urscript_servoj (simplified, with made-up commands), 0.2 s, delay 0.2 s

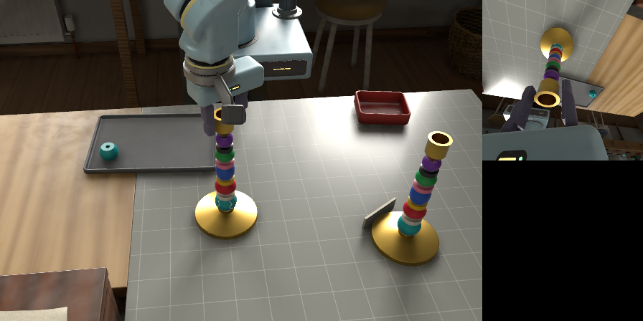R joints -4 54 -30 44 -9 105 103, 724 -75 212, -1 0 -100, 46 -89 -1, 44. Torso joints 449. Camera 1293 -91 656, -74 8 -67, 10 100 0
servoj([-0.0653, 0.9453, -0.5255, 0.7722, -0.1527, 1.8242, 1.7977])
rq_move(101)
set_torso([0.449])

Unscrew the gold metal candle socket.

servoj([-0.1214, 0.9185, -0.6329, 0.8737, -0.0649, 1.7809, 2.3584])
